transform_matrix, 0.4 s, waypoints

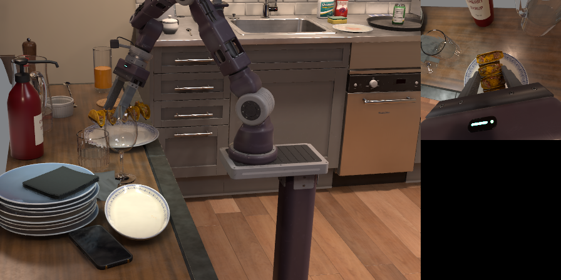R 449 -252 1039, 45 18 -87, 35 -94 -1, 58. Camera 601 1633 1656, -21 -91 -35, -98 21 3
matrix: 0.818 0.352 0.455 0.449 0.305 -0.936 0.176 -0.252 0.488 -0.005 -0.873 1.039; gripper: 0.058

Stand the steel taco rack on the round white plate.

matrix: 0.820 0.351 0.453 0.450 0.306 -0.936 0.171 -0.259 0.484 -0.001 -0.875 1.027; gripper: 0.048
